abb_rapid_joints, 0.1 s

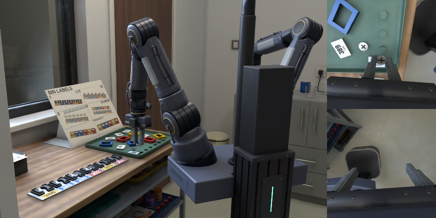R joints -14 -4 -15 111 -22 74 6, 337 -290 223, 0 0 -100, 0 -100 0, 110. L joints 10 12 -4 129 -31 39 -44, 321 294 59, 0 0 -100, -81 -59 0, 23. Torso joints 488. Base. Camera -1039 678 523, 92 -34 -22, -34 -94 0
T_ROB_R: MoveAbsJ [-14.4,-3.7,-14.7,111.0,-21.9,73.8,6.1], vmax, fine, tool0;
T_ROB_R: g_MoveTo 110.0;
T_ROB_L: MoveAbsJ [10.2,11.7,-4.2,128.6,-30.6,38.6,-44.5], vmax, fine, tool0;
T_ROB_L: g_MoveTo 22.7;
Set_torso [488.0];
Set_base [0.0,0.0,0.0];

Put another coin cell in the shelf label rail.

T_ROB_L: MoveAbsJ [16.0,8.2,-6.3,128.5,-28.6,39.1,-54.5], vmax, fine, tool0;
T_ROB_L: g_MoveTo 14.9;
